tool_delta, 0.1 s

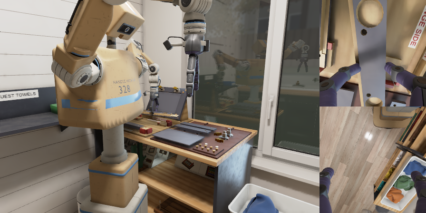R 96 66 606, 0 100 0, 28 0 96, 126, tips 0 -74 146, 0 74 147. L -39 327 1488, 0 100 0, 39 0 92, 37, tips 0 27 145, 0 -27 146. Base. Camera 1310, 0 19 98, 100 0 0

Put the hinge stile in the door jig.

R500499501i500500500 L500499499500500500485t500486496i500521493 B480505540
